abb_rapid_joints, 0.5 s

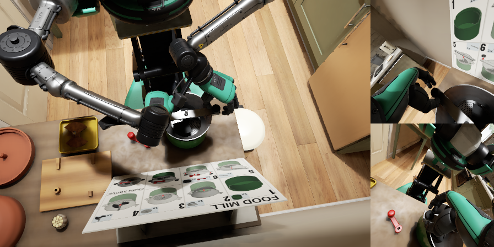R joints 109 24 -98 77 133 -104 -111, 449 -66 140, 1 -1 -100, -97 23 -1, 32, tips 15 23 124, 24 70 125, 6 71 125, -10 40 66, -21 39 59. L joints 134 24 -118 112 91 -97 138, 465 112 141, 0 1 -100, -49 -87 -1, 32, tips 15 -23 124, 23 -70 125, 7 -70 125, -10 -40 66, -22 -39 60. Torso joints 218. Base. Camera 736 -51 800, -35 9 -93, 24 97 0
T_ROB_R: MoveAbsJ [109.0,24.2,-97.8,77.2,133.4,-103.5,-110.5], vmax, fine, tool0;
T_ROB_R: g_MoveTo 31.9;
T_ROB_R: Set_thumb [14.8,23.3,124.3];
T_ROB_R: Set_index [23.8,69.8,125.0];
T_ROB_R: Set_middle [6.4,70.6,125.3];
T_ROB_R: Set_ring [-10.2,40.2,66.1];
T_ROB_R: Set_little [-21.1,39.2,59.4];
T_ROB_L: MoveAbsJ [133.7,24.5,-118.3,111.8,90.6,-96.8,138.1], vmax, fine, tool0;
T_ROB_L: g_MoveTo 31.9;
T_ROB_L: Set_thumb [15.0,-23.1,124.4];
T_ROB_L: Set_index [23.3,-70.0,125.1];
T_ROB_L: Set_middle [6.8,-70.1,125.4];
T_ROB_L: Set_ring [-10.3,-39.8,66.1];
T_ROB_L: Set_little [-21.7,-39.0,59.6];
Set_torso [218.0];
Set_base [0.0,0.0,0.0];

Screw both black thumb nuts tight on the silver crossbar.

T_ROB_R: MoveAbsJ [109.0,24.8,-97.7,77.7,133.3,-102.7,-109.7], vmax, fine, tool0;
T_ROB_R: g_MoveTo 16.9;
T_ROB_R: Set_thumb [15.5,33.7,123.4];
T_ROB_R: Set_index [23.4,61.9,124.9];
T_ROB_R: Set_middle [6.4,60.6,124.6];
T_ROB_R: Set_ring [-9.2,40.2,66.1];
T_ROB_R: Set_little [-20.8,39.3,59.2];
T_ROB_L: MoveAbsJ [133.7,24.7,-118.2,112.0,90.4,-96.6,137.1], vmax, fine, tool0;
T_ROB_L: g_MoveTo 19.9;
T_ROB_L: Set_thumb [15.4,-30.4,123.9];
T_ROB_L: Set_index [23.9,-61.6,125.4];
T_ROB_L: Set_middle [6.8,-60.6,125.5];
T_ROB_L: Set_ring [-10.4,-39.8,66.0];
T_ROB_L: Set_little [-21.2,-39.5,59.2];
Set_base [-0.1,0.0,0.0];
